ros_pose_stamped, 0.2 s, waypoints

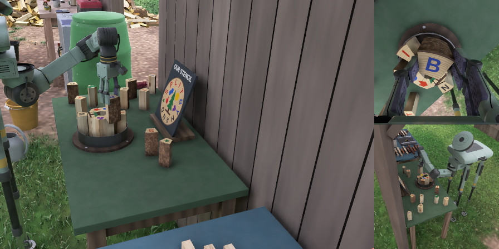R 549 -244 227, 0 0 -100, -83 -55 0, 55. Base. Camera 232 -1570 775, 40 80 -44, 90 -43 4
pose: {position: {x: 0.5487, y: -0.2436, z: 0.2268}, orientation: {x: -0.881, y: 0.473, z: -0.001, w: 0.000}}
gripper: {position: 0.0546}
base: {forward: 0.0000, left: 0.0000, turn_left: 0.000}

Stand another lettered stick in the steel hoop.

pose: {position: {x: 0.5462, y: -0.2414, z: 0.1342}, orientation: {x: -0.881, y: 0.472, z: 0.001, w: -0.002}}
gripper: {position: 0.0488}
base: {forward: -0.0005, left: 0.0001, turn_left: 0.000}
